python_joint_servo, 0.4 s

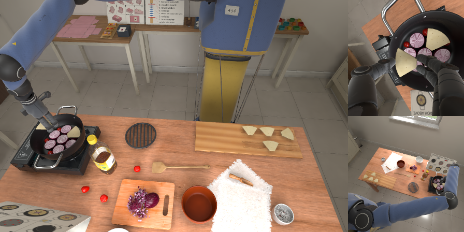R joints 108 61 -131 60 -77 9 22, 746 -874 223, -8 -17 -98, 39 90 -19, 53, tips 0 -38 176, 15 36 178, -15 39 178. Torso joints 908. Base. Camera 1222 -151 970, -63 -13 -77, -17 98 -3
arm.servo_j([1.891, 1.056, -2.278, 1.055, -1.344, 0.159, 0.390])
arm.gripper.move(0.053)
arm.move_thumb(0.000, -0.038, 0.176)
arm.move_index(0.015, 0.036, 0.178)
arm.move_middle(-0.015, 0.039, 0.178)
torso.move(0.908)
base.move(0.000, 0.000, 0.000)

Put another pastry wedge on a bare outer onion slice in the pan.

arm.servo_j([1.834, 1.049, -2.297, 1.061, -1.272, 0.160, 0.406])
arm.gripper.move(0.039)
arm.move_thumb(0.000, -0.036, 0.176)
arm.move_index(0.015, 0.035, 0.178)
arm.move_middle(-0.015, 0.036, 0.177)
